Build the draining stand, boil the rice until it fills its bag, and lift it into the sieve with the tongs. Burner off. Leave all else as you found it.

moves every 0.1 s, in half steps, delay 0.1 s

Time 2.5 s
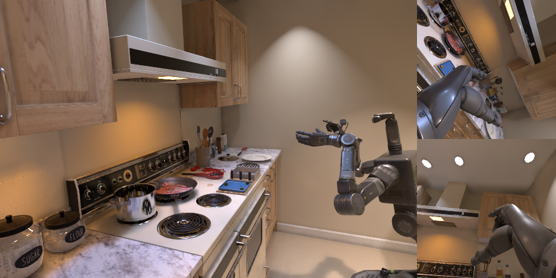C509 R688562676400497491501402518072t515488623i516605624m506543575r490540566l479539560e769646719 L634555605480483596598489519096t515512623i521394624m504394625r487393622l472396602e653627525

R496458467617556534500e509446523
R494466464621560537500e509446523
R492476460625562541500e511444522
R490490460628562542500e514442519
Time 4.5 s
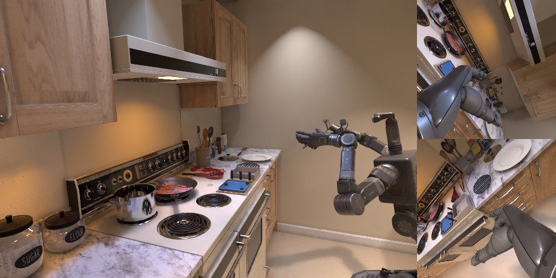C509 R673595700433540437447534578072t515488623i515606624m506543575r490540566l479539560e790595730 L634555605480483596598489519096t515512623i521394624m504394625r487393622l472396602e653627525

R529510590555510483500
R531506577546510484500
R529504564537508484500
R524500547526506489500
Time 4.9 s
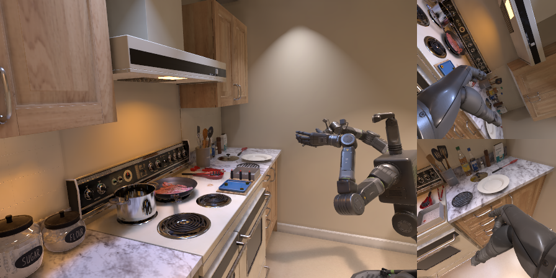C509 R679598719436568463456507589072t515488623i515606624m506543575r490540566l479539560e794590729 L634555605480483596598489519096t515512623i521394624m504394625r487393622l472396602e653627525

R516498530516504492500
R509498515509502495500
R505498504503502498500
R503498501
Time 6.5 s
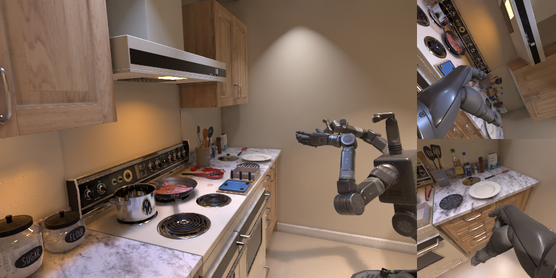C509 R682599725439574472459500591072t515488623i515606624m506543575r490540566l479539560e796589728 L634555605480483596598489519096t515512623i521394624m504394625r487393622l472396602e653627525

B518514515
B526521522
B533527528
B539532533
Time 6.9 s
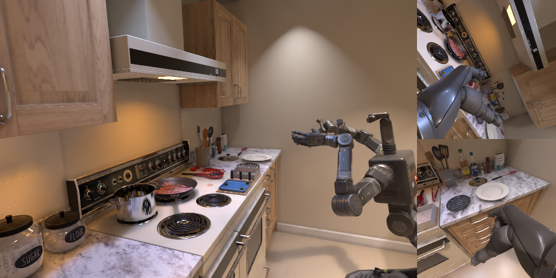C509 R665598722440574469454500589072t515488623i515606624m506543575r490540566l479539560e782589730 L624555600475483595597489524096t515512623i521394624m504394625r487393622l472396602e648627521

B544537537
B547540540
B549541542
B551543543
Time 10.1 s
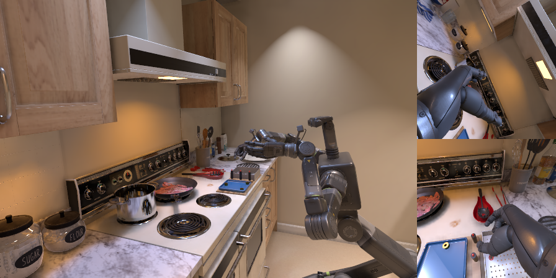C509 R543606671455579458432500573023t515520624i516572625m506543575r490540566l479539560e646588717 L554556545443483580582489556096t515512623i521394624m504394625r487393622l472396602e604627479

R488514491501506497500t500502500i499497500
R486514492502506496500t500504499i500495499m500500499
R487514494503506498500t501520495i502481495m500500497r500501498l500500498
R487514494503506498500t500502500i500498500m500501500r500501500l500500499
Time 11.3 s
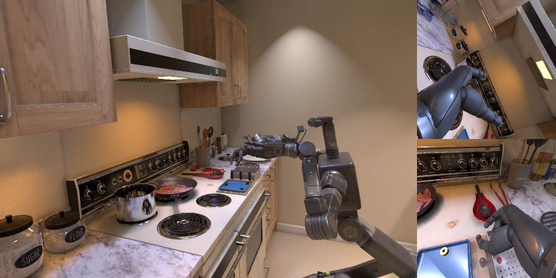C509 R536614667455582465439500579017t515524624i515569626m506543574r490540566l479539560e637588711 L554555545443483580582489556096t515512623i521394624m504394625r487393622l472396602e604627479

R499510498
R496524498
R493538497
R491544496
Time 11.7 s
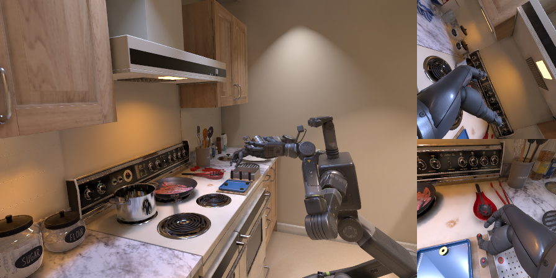C509 R535617667454582465439500579017t515524624i515569626m506543574r490540566l479539560e637589711 L554556545443483580582489556096t515512623i521394624m504394625r487393622l472396602e604627479

R491548496
R491546496
R493540497
R495530499
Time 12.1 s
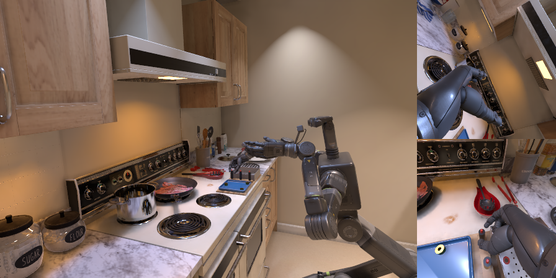C509 R533627666455582465439500579017t515524624i515569626m506543574r490540566l479539560e634594710 L554556545443483580582489556096t515512623i521394624m504394625r487393622l472396602e604627479

R497516499
hold
hold
Rt500504500i500496500
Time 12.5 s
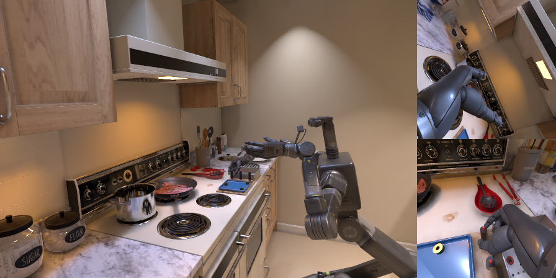C509 R532631666454582465439500579017t515524624i515569626m506543574r490540566l479539560e633596710 L554556545443483580582489556096t515512623i521394624m504394625r487393622l472396602e604627479

R504498502t500506500i500494500
Rt500506500i500494500
Rt500505500i500494500
Rt500504500i500494500
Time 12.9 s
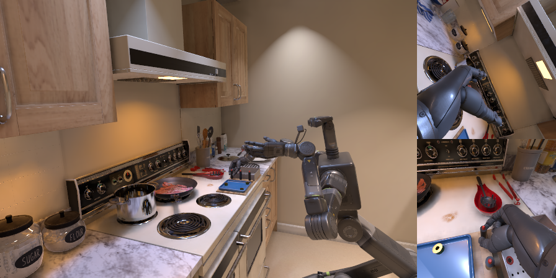C509 R532631666454582465439500579009t515530624i516564626m506543574r490540566l479539560e633596710 L554556545443483580582489556096t515512623i521394624m504394625r487393622l472396602e604627479

Rt500504500i500493500
Rt500502500i501493500
Rt500506498i501493497m500500499r500500499
R503498501t501513496i502488495m500500497r500500497l500500498
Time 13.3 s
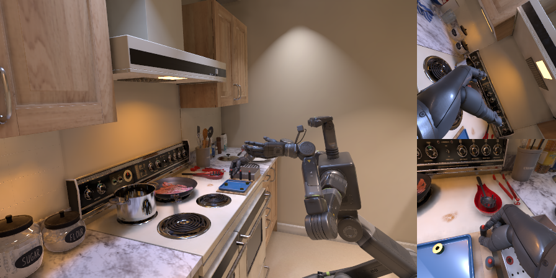C509 R532631666454582465439500579005t515531625i516559627m506543574r490540566l479539560e633596710 L554556545443483580582489556096t515512623i521394624m504394625r487393622l472396602e604627479

Rt502519493i503484493l501500497
Rm500500497r500500497
Rt502519494i503484494m500500497r500500497l501501497
Rt502518494m500500497r500500497
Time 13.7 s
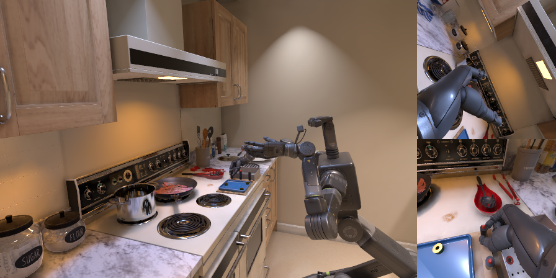C509 R532631666454582465439500579003t515533624i516558626m506544571r490540563l479539557e633596710 L554556545443483580582489556096t515512623i521394624m504394625r487393622l472396602e604627479

Ri502483493m500500497r500500497l500500498
Rm500500497r500500497l500500498
hold
Rm500500497r500501497l500501498
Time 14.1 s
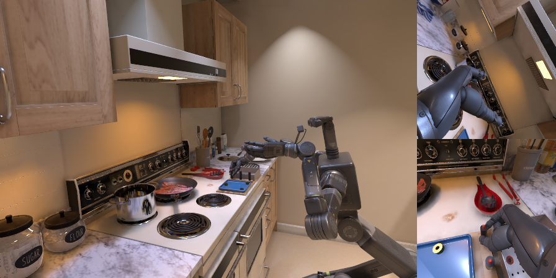C509 R532631666454582465439500579003t515533624i516558625m506544567r490540559l479540554e633596710 L554556545443483580582489556096t515512623i521394624m504394625r487393622l472396602e604627479

R503494501t503522492i504480491m500500497
R503480501t504532486i506470485
R503460501t505535483i507467482m500501498r499501499l500501499
R501440497t505535483i505466481
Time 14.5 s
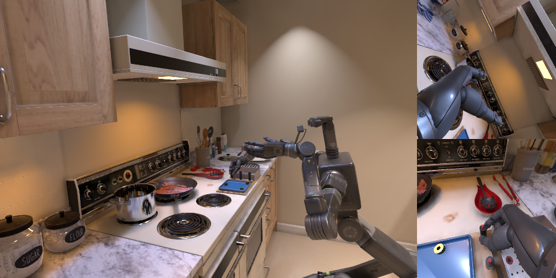C509 R532628666454582465439500579002t515533624i518558625m506544564r490541557l478541552e633595710 L554556545443483580582489556096t515512623i521394624m504394625r487393622l472396602e604627479

R496432486m500501499r500501499l500501499e491460477
R483446457r500501499
R472470426
R461488404
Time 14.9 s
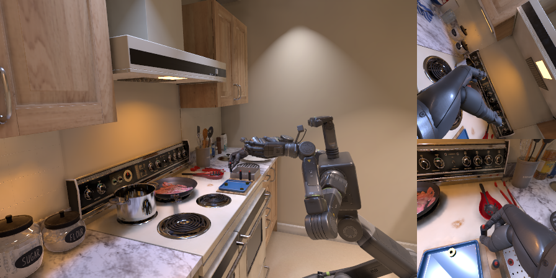C509 R530617660455582465439500579003t515534624i516558625m506545563r490542556l478542551e632589706 L555555545443483580582489556096t515512623i521394624m504394625r487393622l472396602e604627479

R460498403 L503498501
R468512421
R480524444
R492532475
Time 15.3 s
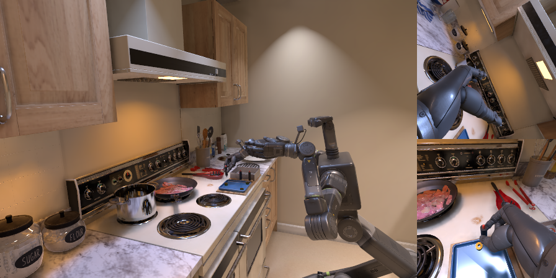C509 R522619641455582465439500579003t515534624i516558625m506545563r490543556l478542551e621588691 L554556545443483580582489556096t515512623i521394624m504394625r487393622l472396602e604627479

R500532493
R503522501
hold
hold
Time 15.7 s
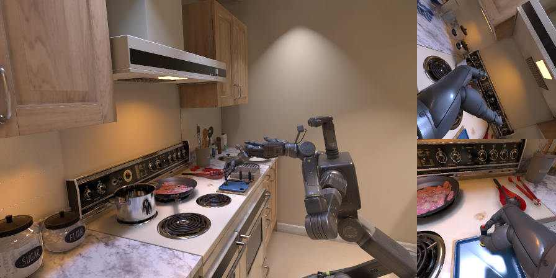C509 R521624639454582465439500579003t515534624i516558625m506545563r490543556l478542551e618591689 L554556545443483580582489556096t515512623i521394624m504394625r487393622l472396602e604626479

hold
hold
hold
R501498502
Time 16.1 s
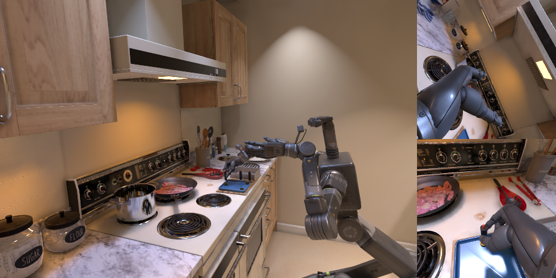C509 R521624639454582465439500579003t515534624i516558625m506545563r490543556l478542551e618591689 L554556545443483580582489556096t515512623i521394624m504394625r487393622l472396602e604627479

R501500502
R501504502
R501506502
R503508501
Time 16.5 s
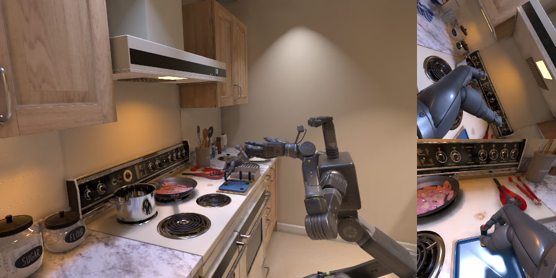C509 R521625639454582465439500579003t515534624i516558625m506545563r490543556l478542551e618591689 L554556545443483580582489556096t515512623i521394624m504394625r487393622l472396602e604627479

R503510501
R504510502
R504508502
R503498501
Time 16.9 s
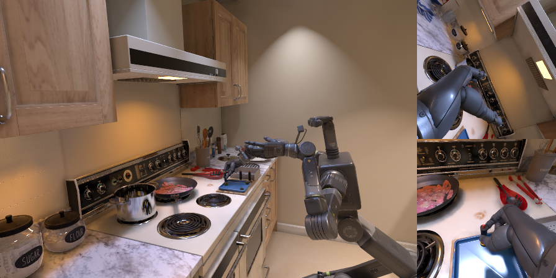C509 R521627640454582465439500579003t515534624i516558625m506545563r490543556l478542551e618592689 L555555545443483580582489556096t515512623i521394624m504394625r487393622l472396602e604627479

hold
hold
R503498501
Rt506535483r500501500
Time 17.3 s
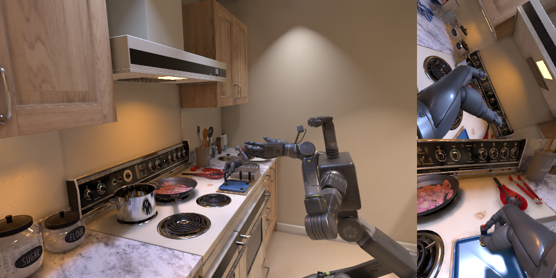C509 R521626639454582465439500579003t515534624i516558625m506545563r490543556l478542551e618592689 L554556545443483580582489556096t515512623i521394624m504394625r487393622l472396602e604627479

hold
hold
R503500501
hold
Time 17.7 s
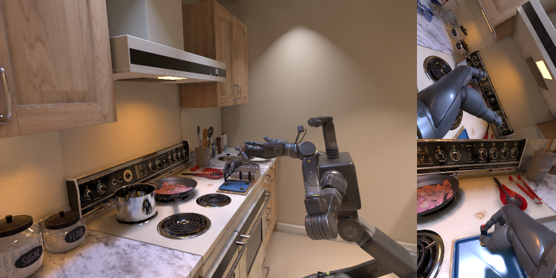C509 R521626639454582465439500579003t515534624i516558625m506545563r490543556l478542551e618592689 L554556545443483580582489556096t515512623i521394624m504394625r487393622l472396602e604627479

R503502501
hold
hold
hold
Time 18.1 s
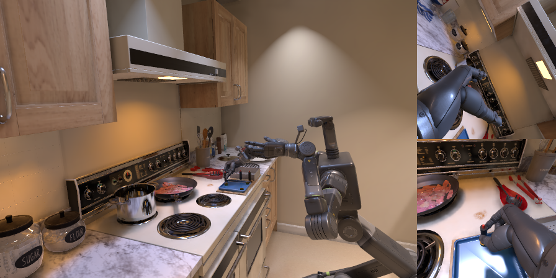C509 R521627639454582465439500579003t515534624i516558625m506545563r490543556l478542551e618592689 L555555545443483580582489556096t515512623i521394624m504394625r487393622l472396602e604627479

R503500501
R503498501
R502498499
R502496499
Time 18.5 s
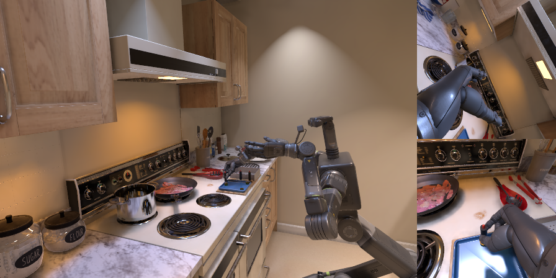C509 R521626640454582465439500579003t515534624i516558625m506545563r490543556l478542551e618592689 L554556545443483580582489556096t515512623i521394624m504394625r487393622l472396602e604627479

R500496500
R501496502
R503494505
R506494506
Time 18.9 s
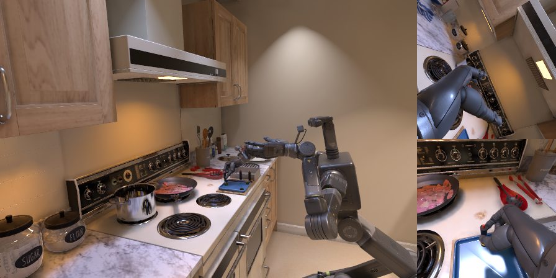C509 R520626639455582465439500579003t515534624i516558625m506545563r490543556l478542551e618592688 L554556545443483580582489556096t515512623i521394624m504394625r487393622l472396602e604627479

R505496504
R504500502
R503502501
R503504501
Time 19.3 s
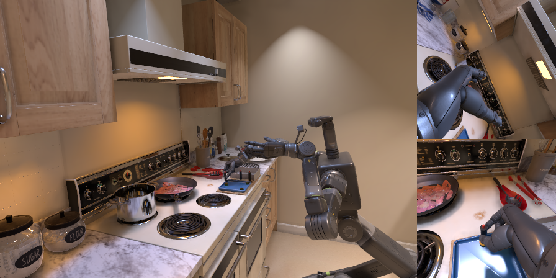C509 R521626640454582465439500579003t515534624i516558625m506545563r490543556l478542551e618592689 L555555545443483580582489556096t515512623i521394624m504394625r487393622l472396602e604627479

R503504501
R503504501
hold
hold
